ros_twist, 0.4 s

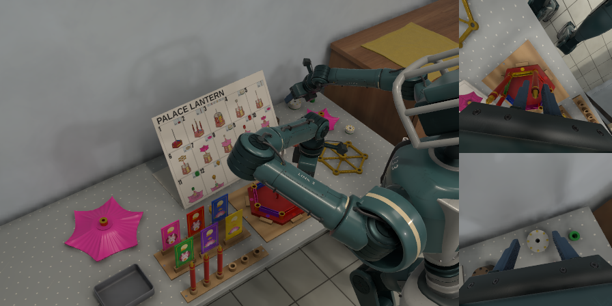R 715 -338 42, 56 -15 -81, -26 -97 -1, 66. L 365 42 123, 0 0 -100, -50 86 0, 26. Base. Camera -202 918 1175, 52 -52 -68, -69 -72 2

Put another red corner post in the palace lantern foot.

right_twist: {linear: {x: 0.000, y: 0.000, z: 0.000}, angular: {x: 0.00, y: 0.00, z: 0.00}}
right_gripper: {position: 0.066}
left_twist: {linear: {x: -0.003, y: 0.034, z: 0.128}, angular: {x: 0.00, y: 0.00, z: 0.02}}
left_gripper: {position: 0.029}
cmd_vel: {linear: {x: 0.000, y: 0.000}, angular: {z: 0.000}}
